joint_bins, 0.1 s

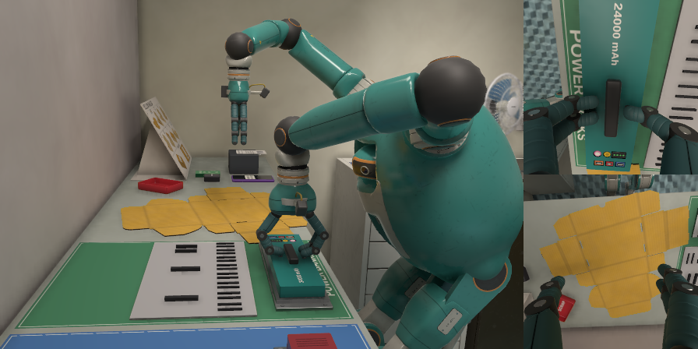R joints 154 64 -113 106 -55 77 151, 465 -130 211, 0 0 -100, 0 100 0, 126, tips 0 -75 146, 12 74 147, -12 74 147. L joints 110 96 -93 131 -87 73 58, 381 301 36, -2 1 -100, 100 0 -2, 30, tips 0 24 129, 12 -23 131, -12 -23 131. Torso joints 391. Base. Camera 538 1150 386, -11 -97 -22, -99 10 3

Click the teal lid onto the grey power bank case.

128 128 128 128 128 128 128 255 128 128 128 128 128 128 128 128 128 130 129 130 128 131 130 127 60 128 128 128 128 128 128 128 128 128 128 128 128 128
